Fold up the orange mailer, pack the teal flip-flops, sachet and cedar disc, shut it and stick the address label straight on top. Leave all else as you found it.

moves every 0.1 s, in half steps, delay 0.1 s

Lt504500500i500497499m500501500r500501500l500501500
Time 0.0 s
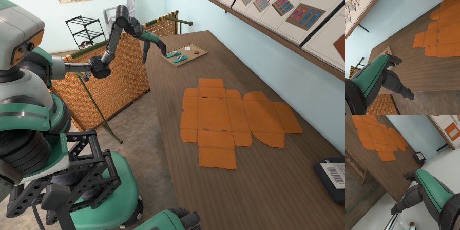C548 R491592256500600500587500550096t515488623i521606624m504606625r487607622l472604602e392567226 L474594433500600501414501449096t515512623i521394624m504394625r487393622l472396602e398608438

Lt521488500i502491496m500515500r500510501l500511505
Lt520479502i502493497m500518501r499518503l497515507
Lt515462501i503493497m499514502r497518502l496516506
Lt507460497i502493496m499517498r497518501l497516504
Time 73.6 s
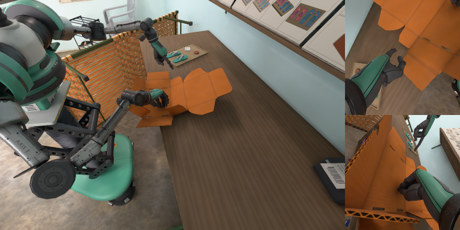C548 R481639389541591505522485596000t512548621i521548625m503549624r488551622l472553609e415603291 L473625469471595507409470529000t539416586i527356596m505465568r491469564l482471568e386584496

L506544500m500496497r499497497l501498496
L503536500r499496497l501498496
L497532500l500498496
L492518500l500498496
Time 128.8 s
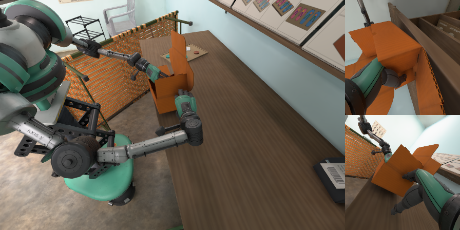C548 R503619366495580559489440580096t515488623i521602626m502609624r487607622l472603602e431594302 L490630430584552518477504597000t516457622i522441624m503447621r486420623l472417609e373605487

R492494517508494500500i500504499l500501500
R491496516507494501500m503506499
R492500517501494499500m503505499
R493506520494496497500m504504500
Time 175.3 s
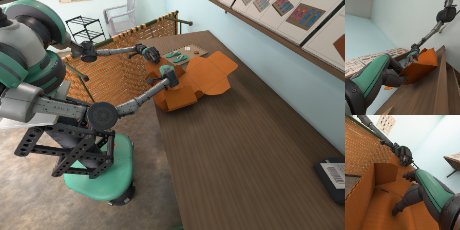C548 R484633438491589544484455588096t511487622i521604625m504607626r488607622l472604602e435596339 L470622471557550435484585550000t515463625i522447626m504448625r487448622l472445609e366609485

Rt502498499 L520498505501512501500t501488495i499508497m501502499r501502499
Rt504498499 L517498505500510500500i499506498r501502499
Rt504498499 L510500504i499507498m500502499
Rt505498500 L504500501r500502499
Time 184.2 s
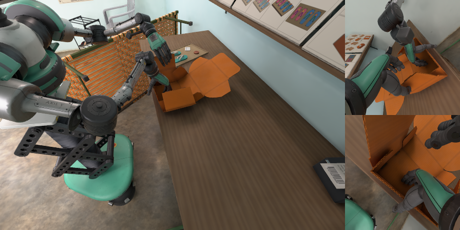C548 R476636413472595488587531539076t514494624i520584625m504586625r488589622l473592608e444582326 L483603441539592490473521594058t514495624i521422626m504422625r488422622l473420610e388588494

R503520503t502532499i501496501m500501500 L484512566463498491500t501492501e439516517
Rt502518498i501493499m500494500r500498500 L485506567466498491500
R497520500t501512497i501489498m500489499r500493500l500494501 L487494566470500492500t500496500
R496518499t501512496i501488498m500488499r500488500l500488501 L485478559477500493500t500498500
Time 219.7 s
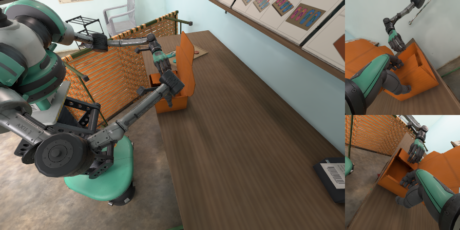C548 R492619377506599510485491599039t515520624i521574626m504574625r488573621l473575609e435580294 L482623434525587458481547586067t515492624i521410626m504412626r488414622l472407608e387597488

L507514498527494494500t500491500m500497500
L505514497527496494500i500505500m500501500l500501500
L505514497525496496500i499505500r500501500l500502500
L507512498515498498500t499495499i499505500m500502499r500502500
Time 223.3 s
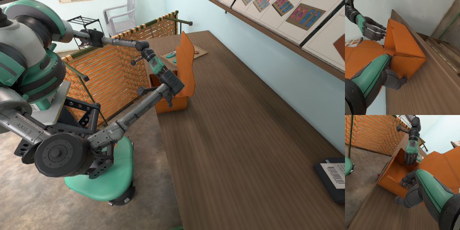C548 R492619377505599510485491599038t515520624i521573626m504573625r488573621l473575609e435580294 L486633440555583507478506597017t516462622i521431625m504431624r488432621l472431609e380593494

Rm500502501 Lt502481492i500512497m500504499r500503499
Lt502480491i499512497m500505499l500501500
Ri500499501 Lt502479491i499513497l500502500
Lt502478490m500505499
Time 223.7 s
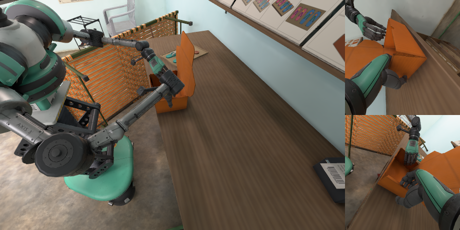C548 R492619378506599510485491599038t515520624i521573625m504573625r488573621l473575609e435580294 L486633441555583507478506597013t516461622i521433625m504433624r488433621l472432609e380593495

Lt503477489i500513496m500505499r500502500
Rm500503501 Lt503476489i500513496m500505499r500502500l501502500
Lt503475488m500505499r500503500
Lt503475487i500511496m500506498l500503499
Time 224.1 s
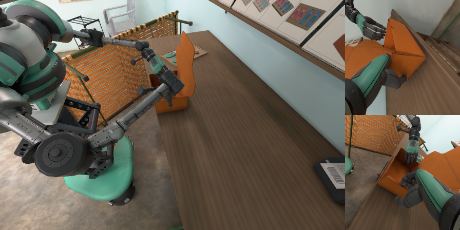C548 R492619378506599510485491599038t515520624i521573625m504573625r488573621l473575609e435580294 L486633441556583507478506597006t516458621i521438624m504436624r488435621l472434609e380592495

Ri500500501 Lt503474486i500511496r500503499
Rm501503502 L503500494t504473486i499512496m501506498r500503499
L501500496t504472485r500503499
L501500499t504471484i499513496
L501500499499500499500t504470483i500514495m500507497
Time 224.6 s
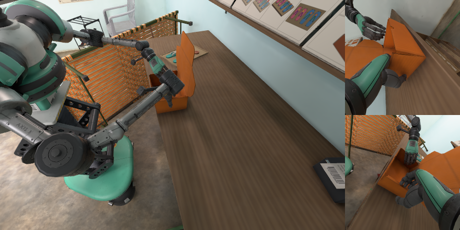C548 R492619377506599510485491599038t515520624i521573626m504574626r488573621l473575609e435580294 L486633441555583507478506597004t516457621i520439624m505437624r487436621l472435609e380592495

L501500499t504470482r501504499
Ri500500499m500502501 Li500515494
Li499515494
hold
Ri500501500
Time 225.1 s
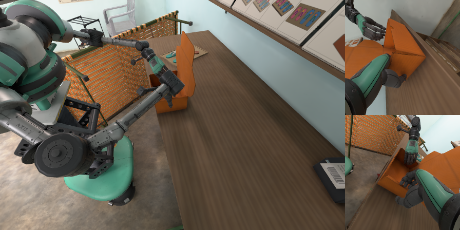C548 R492619377506599510485491599038t515520624i521573625m504573625r488573621l473575609e435580294 L485633441556583507479506597004t516457621i521439624m504437624r488436621l472435609e380592495

L501502499t503475487i499511496m500506498r500503499
L503508497t502483492i500507498m500504499r500502500l500502500
Ri499501501 L503516497t501490496i500503499m500501499r500501500l500501500
L501520496t501494498i500501500
L501526496t501496499i500499500m500499500
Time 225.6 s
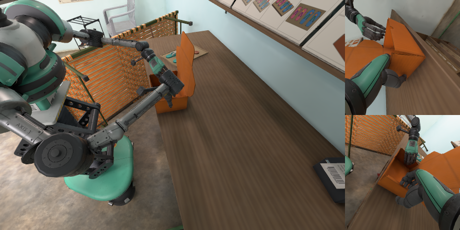C548 R492619377506599510485491599039t515520624i521573625m504574625r488573621l473575609e435580294 L486633441556582507478507597005t515458622i521438624m504437624r488436621l472435609e380593495

R501518499496500502500 L503532494t502498499i500498500
L503530497t502498500i500498501
L501530499t501499500i500501500m500499501
Li500501500
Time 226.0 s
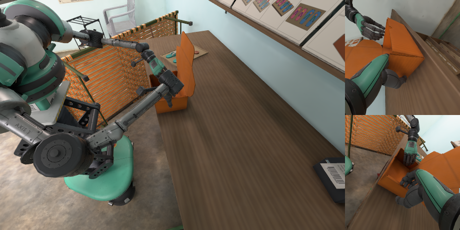C548 R492619377506599510486491599039t515520624i521574626m504574625r488573621l473575609e435580294 L486635440556583506478508597010t514461623i521436625m504436624r488436621l472435609e380593494

Rm501501501 Lt502498500
Lt502498500i500499500m500499500r500499500
Ri501500500 Lt502498500
Rm501500501 Li501500500m500501500
Li500501500m500501500
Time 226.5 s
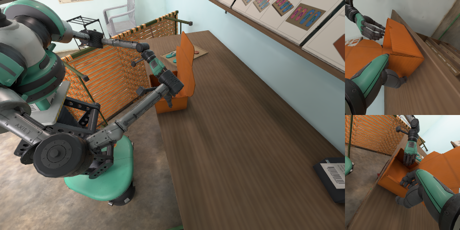C548 R492619377506599510486491599039t515520624i521574626m504574625r488573621l473575609e435580294 L485635440555583505478508597012t514463624i521437625m504435625r488436621l472435609e380594494

hold
Lt501497499
hold
hold
Rm500500501
hold
hold
hold
Rm499500500
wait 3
Rm500500501
hold
R501514501 Lt501499499i500499500m500499500r500499500l501499500
R501502501499500501500 Lt501505500i500495500m500496500r500496501l500495501
R500494506500500497500 L503522503t501513501i500491501m500493501r500492501l500491500
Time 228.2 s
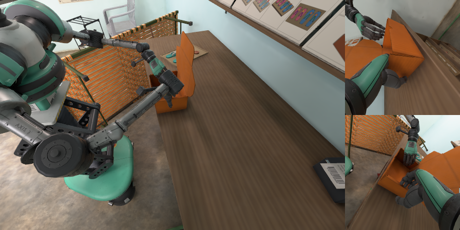C548 R492619377506599509486492599038t515520624i521573625m504573625r488573621l473575609e435580294 L485635440555583505478508597012t514463624i521438625m504435625r488435621l472435609e380594494

R498490517500500492500 L503514503t501515501i500490501m500492501r500492500l500490500
R500498530496500486500 L500504503504500501500m500495500
R506522538495500485500m500500499 L499492501502500513500t500506500l500497500
R507540534496500483500 L499480499503502524500
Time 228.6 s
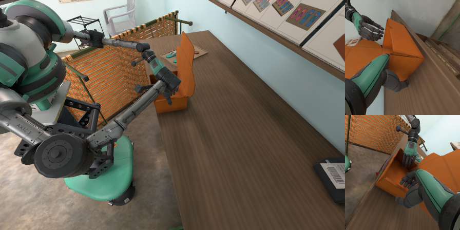C548 R492618380512599508486493599039t515520624i522574626m504574626r488573621l473575609e435580295 L485635440554584506479507597035t515477624i521427626m504427626r488427622l472425609e381593494

R504546517496502483500 L499470499502502531500
R499540504498500487500 L497472497500500530500
R499532499 L496484499501500517500
R499522499500500497500
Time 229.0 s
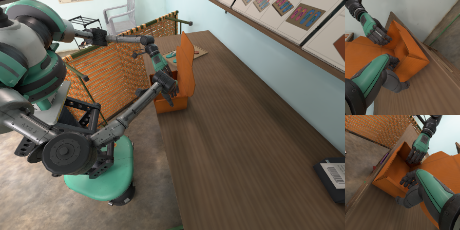C548 R494626385522597505485498599039t515520624i522574626m504573625r488573621l473575609e435583296 L484630440536593506478502598038t515480624i521427626m504427625r488426621l472424609e388590492

hold
hold
R500500500 L500502500
hold
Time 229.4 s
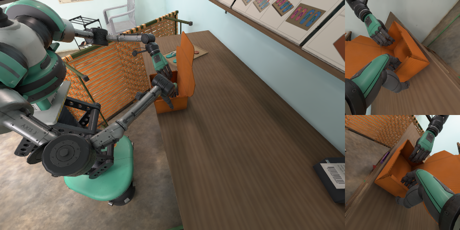C548 R494629385524597505485498599039t515520624i522574626m504573625r488573621l473575609e434584296 L484630440534594506479501598038t515480624i521427626m504427625r488426621l472424609e389590492

hold
hold
R497500500 L497500500
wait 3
R500506500502500491500t500504500i499494500m500495500r500496500l500495500 Lt500494500i500506500m500505500r500505500l500505500
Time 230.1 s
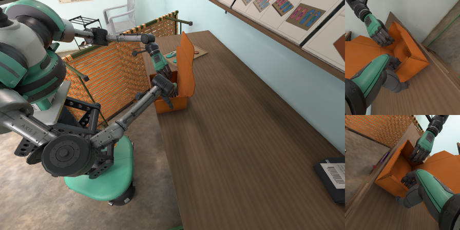C548 R493629385524597505485498599039t515520624i522574626m504573625r488573621l473575609e434584296 L484630440534594506479501598038t515480624i521427626m504427625r488426621l472424609e389590492

R501512499506502481500
R501514499507502477500t500504500i500494500m500495500r500496500l500495500 Lt500494500i500506500m500505500r500505500l500505500
R501516499507500474500t500503500i500494500m500495500r500496500l500495500 Lt500495500i500506500m500505500r500505500l500505500
R501516499507500474500t500503500i500494500m500495500r500496500l500495500 Lt500496500i500506500m500505500r500505500l500505500
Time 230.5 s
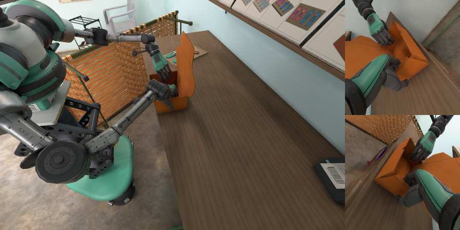C548 R494631385537593509486496599028t515524624i521567626m504568625r488569621l473570609e431586293 L484630440534594506479501598026t515473624i521433626m504432625r488432621l472430609e389590492

R501514499506502478500t500503500i500494500m500495500r500496500l500495500e483504480 Lt500496500i500506500m500505500r500505500l500505500
R500508500504502487500t500504500i500494500m500495500r500496500l500495500e491500486 Lt500496500i500506500m500505500r500505500l500505500
R500502500t500504500i500494500m500495500r500496500l500495500 Lt500496500i500506500m500505500r500505500l500505500
R507502501500498500500t500504500i500494499m500495500r500496500l500495500 L504500501t500495500i500507500m500505500r500505500l500505500
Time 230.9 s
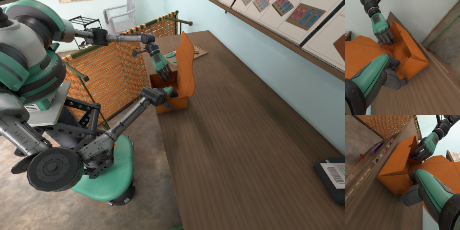C548 R495634385549587511486495599017t515528624i521559626m504561625r488564621l473563609e428587289 L484630440533594506479501598014t515468625i521441626m504439625r488438621l472436609e389590492

R516500503t500504500i500493499m500495500r500496500l500495500 L511500502500498500500t500495500i500501499m500505500r500505500l500505500
R524500506500496500500t500504500i500499499m500495500r500496500l500495500 L520500505500496500500t500495500i500500499m500505500r500505500l500505500
R530500505t500504500m500495500r500496500l500495500 L523500507500496500500t500497499i500505499m500501500r500502500l500507500
R533500505500496500500t500504500m500499500r500496500l500495500 L524500506500496500500t500492497i500508498m500501498r500502499l500506500
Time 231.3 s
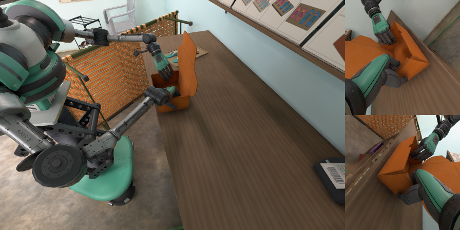C548 R499634386548587512484495599008t515533624i521556625m504556626r488559621l472557609e429587291 L487630440533594507477501597007t515465625i521443625m504443626r488443622l472442609e390590491

R532500507500496500500t500501500m501499499r500495500l500499500 L523502507500496500500t501487495i500510497m500503498r500503499l501502499
R527500506t501506498i500497499m501497498r500493500l501498499 L520502507500496500500t501484494i499509497m500503498l502503499
R521500503500498500500t501511496i500495498m500495498r500499500l501497499 L516500506
R513500501t501515495i500493498m500495498r500497499l500498499 Lt501485495i499509497l501502500
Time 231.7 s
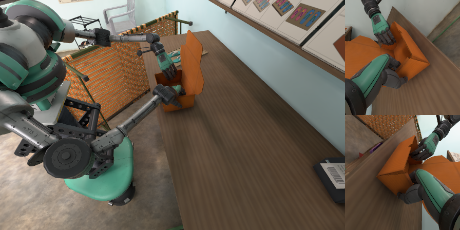C548 R505634387548587513481495598007t515533624i521555624m504555625r487555623l472556609e432588296 L491630441533594507475501597005t515464624i521445626m504443625r487443622l472444610e394590488

Ri499495498r501496498 Ll501502499
Rt501513496r501497499 Lr500503499
Rl501498500
R500502497501502499500t501512496i500496499 L499500501500498500500
R501508496504502496500t501509498i500497500m500497499
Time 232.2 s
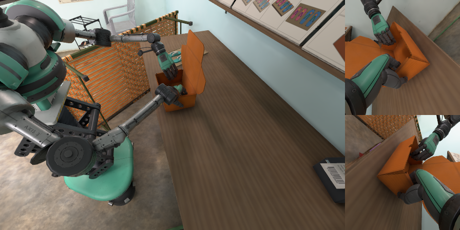C548 R506634387548587514480495598005t515534624i520554624m504555625r488556622l472556610e433588297 L492630442533594507475501597005t515464624i521445626m504443625r487443622l472444609e394590488

R504518493505502491500t501507498i500498500
R504526490505502491500t501506498m500498499
R504532490t501505498i500499499 L501502501
R504538490500502500500t501504499
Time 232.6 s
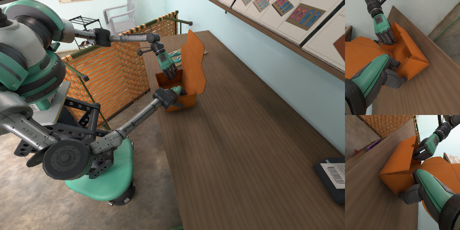C548 R506635387554583517480493598006t514535624i521555625m504556626r488556622l471557610e431589296 L492629441533594508474501597005t515464624i521445626m504443625r487443622l472443610e394590488

R504536490
R502528489r500498499
Ri500499500
Rt502504499
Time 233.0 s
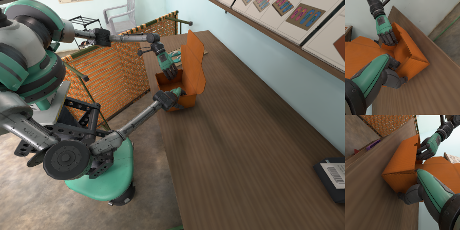C548 R506637387554583517480493598006t514534624i521555625m504556625r487557622l471557610e431590296 L492630441533594508474501597005t515464624i521445626m504443625r487443622l472443609e395590488

hold
Rt502503500 Lt501486495i499511496m500502499r501504498l500501500
R504528490496502499500
R502526491493502499500
R502526491491502498500t501503499r500498499 Lr501503499l501503499
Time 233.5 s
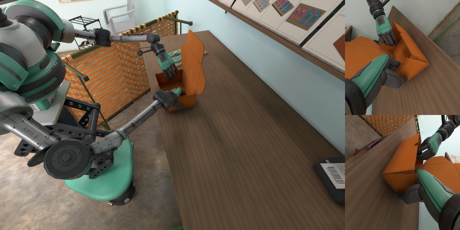C548 R506637387554583515480495598007t514534624i521555625m504556626r487557622l471557610e431590296 L492630441533594508474501597005t515464624i521445626m504443625r487443622l472443610e395590488

R503526494490502499500
R503526494490502499500
R503524494491502498500
hold
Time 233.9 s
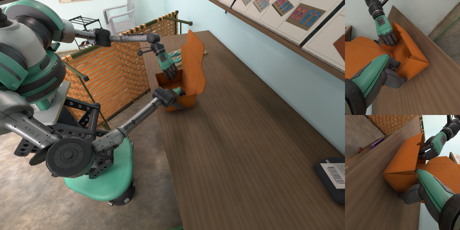C548 R506638387554583511480500598006t514535624i521556625m504556626r487557622l472556610e432589297 L492630441533594508474501597005t515464624i521445626m504443625r488443622l472444609e395590488

hold
hold
R501522493500502500500t501501500i500499500m500499500r500499500l500499500
R502524491503502500500t500501500i500499500m500499500r500499500l500501500
R502524491506502500500t500499500i500501500m500501500r500501500
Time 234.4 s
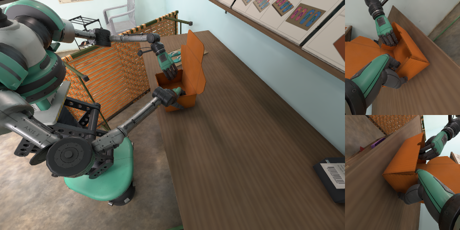C548 R506638387554583510481500598007t514534624i521556625m504556626r487557622l471556610e432589297 L492630441533594508474501597005t515464624i521445626m504443625r488443622l472444609e395590488

R502524491507500501500t500498500i500502500m500502500r500502500l500502500 Lm501501500
R502524491508500500500t500498500i500503500m500503500r500503500l501502500
R504522490508500500500t500498500i500503500m500503500r500503500l500503500
R504522490507498498500l501502500
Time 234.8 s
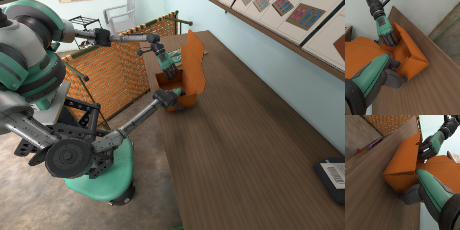C548 R506638387553584514482495598012t514532624i521558625m503559626r487559622l472559610e431590297 L492629441533594508474501597005t515464624i521445626m504443625r488443622l472444610e395590488

Rt501499500i500503500m500503500r500504500l500504500
Rt501501500r500503500l501506499
Rt501501500i500502500l500504499
R502522491t501498500i500503500m500503499r500502500l500504500 Lt501490497i499509497l501502500
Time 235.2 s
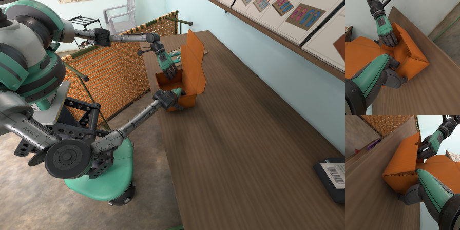C548 R506638387553584515482494598015t514531624i521561625m503562626r487563622l472564609e431590297 L492629441533594508474501597005t515464624i521445626m505443625r488443622l472444610e395590488

R503512494t501492500i500508500m500508499r500507500l500508500 Lt500497499i500503499m500501500r500501500l500501500
R501498499t500489500i500511500m500511500r501510500l500511500 Lt500501500i500499500m500499500r500499500l500499500
R500476500503496500500e504486493 Lt500501500i500499500m500498500r500499500l500498500
R500452500502496507500 L501498501t500502500i500498500m500498500r500498500l500498500
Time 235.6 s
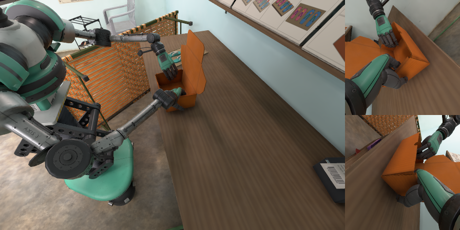C548 R506637387553584514482495598033t515523624i521571625m503571625r488571622l472574609e431590297 L492630442533594508474501597008t515466624i521443626m505442625r488442622l472443610e395590488

R500430500499498513500 L499484499t500502500i500498500m500497500r500497500l500497500
R500422500497498519500 L499466499t500505500i500493499m500494500r500494500l500494499
R503420500497498521500 L503452500496500502500t500510500i500487499m500489500r500491499l500487499
R503424494497500524500 L507444501493500505500t500512500i500486499m500488500r500487500l500489500
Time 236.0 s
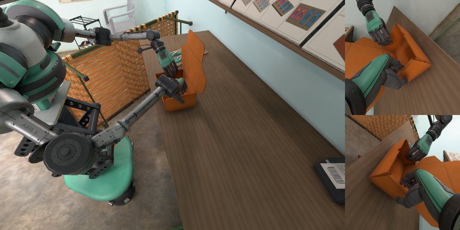C548 R506622387543589514481493598038t515520624i521573625m503573625r488574622l472576609e435584297 L492625442533594507474501597017t515470624i521439626m505437625r488438622l472437609e395589488

R489442471506510532500 L511438502492500506500t500508500l500489500
R474460445515520540500 L506440508489498509500
R469472418516520536500 L485456540491482513500e488476522
R471478404513514525500 L466476577492466517500e454478545
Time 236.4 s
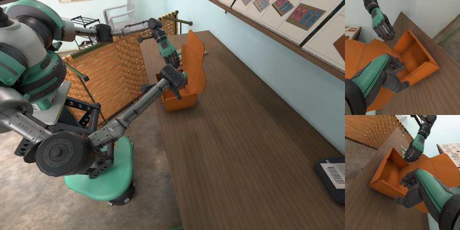C548 R502611379521596518493483598038t515520624i521573625m503574625r488574622l472576609e436579295 L493612443528596501472507596038t515479624i521427625m505427625r488426622l472424609e398585488

R472482400508510518500 L454494596491458519500
R475486399505508512500e453480433 L453504600491454519500
R479488398505506510500e451474437 L456506600494454519500
R479490395503504511500 L458508597494456519500
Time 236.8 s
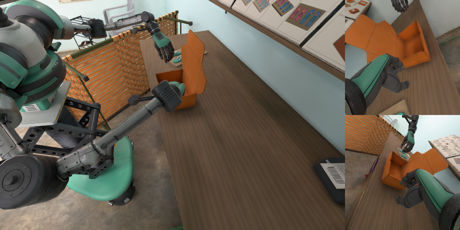C548 R496606358512597523503477597038t515520624i521573625m503574625r488574622l472576609e426577280 L483611464513599502442506581038t515479624i521427625m505427625r488426622l472424609e387581498

R479488395501504511500 L460508596494458519500
R479488395501506511500 L464506588495462517500
R477488396502506510500 L477502555499476510500
R481490402502504510500
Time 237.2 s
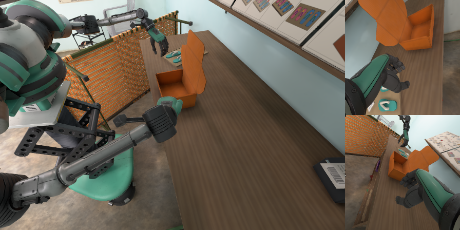C548 R491603336506597525508475596038t515520624i521573625m503574625r488574622l472576609e415571269 L475613483501600500420500560038t515479624i521427625m505427625r488426622l472424609e375577504

R488494438 L500500500
R496500478 L501500499500500500500
R500502497499500501500
hold
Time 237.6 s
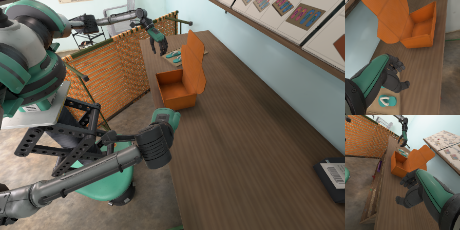C548 R489602325503597526510474596038t515520624i521573625m503574625r488574622l472576609e409567265 L474613484500600500419500559038t515479624i521427625m505427625r488426622l472424609e374576505

hold
hold
L499498499
R500502500 L499498499
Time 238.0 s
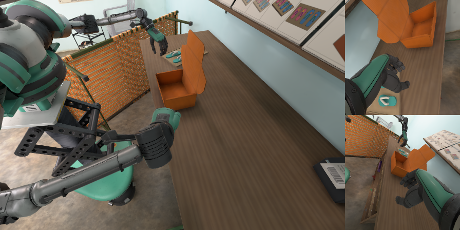C548 R489602325503597526510474596038t515520624i521573625m503574625r488574622l472576609e409567265 L474613484500600500419500559038t515479624i521427625m505427625r488426622l472424609e374576505

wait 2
R499500499
hold
R500498500 L500498500
R500496500 L500496500
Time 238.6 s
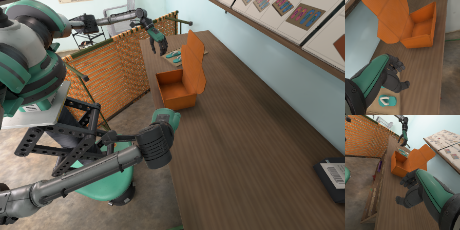C548 R489602325503597526510474596038t515520624i521573625m503574625r488574622l472576609e409567265 L474613484500600500419500559038t515479624i521427625m505427625r488426622l472424609e374576505

Re500504497 Le502506504
Re501512496 Le503514505
Re503520497 L500500500e505522507
Re503522497 Le506522508
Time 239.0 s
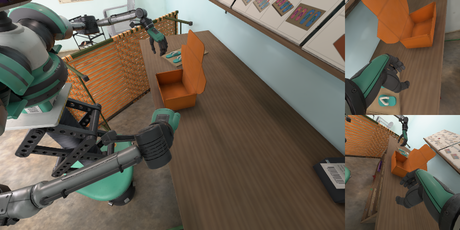C548 R489602325503597526510474596038t515520624i521573625m503574625r488574622l472576609e410569264 L474613484500600500419500559038t515479624i521427625m505427625r488426622l472424609e374578505

Re504526496 L500496500e506526508
R499496499e504530496 Le509530508
Re505532497 Le510532507
Re507532498 Le510532507
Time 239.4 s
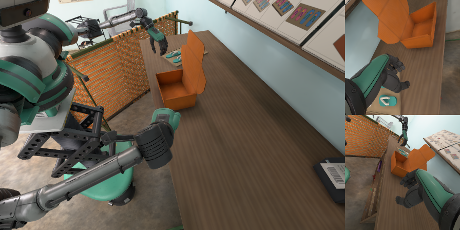C548 R489602325503597526510474596038t515520624i521573625m503574625r488574622l472576609e410574264 L474612484500600501419500559038t515479624i521427625m505427625r488426622l472424609e376583507

R500498500e507532498 Le510532507
Re508534500 Le513534506
Re508534500 Le513534506
R500500500e511536499 Le516534506
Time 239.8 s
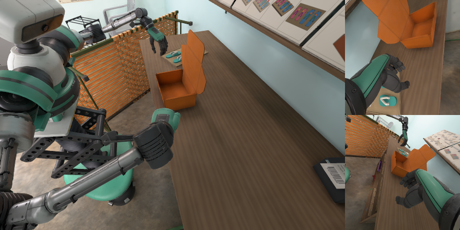C548 R489602325503597526510474596038t515520624i521573625m503574625r488574622l472576609e412581263 L474612484500600501419500559038t515479624i521427625m505427625r488426622l472424609e378591508

Re510534501 L500500500e514532505
R500502500e510528501 Le513526504
Re507520501 Le510518504
L500502500
